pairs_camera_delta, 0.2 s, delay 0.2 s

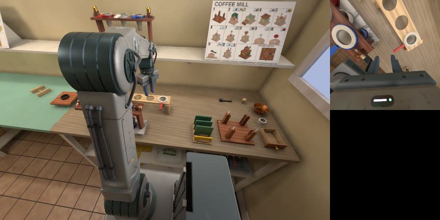R -85 -98 679, 0 70 72, 65 -54 53, 32. Base. Head -83 46. Camera 1533, 0 -70 -72

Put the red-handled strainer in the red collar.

position x=+19 y=-1 z=+22 rotation rx=-0.1 ry=+12.3 rz=+12.7 | base forward=+0 left=+0 turn_left=+0.0
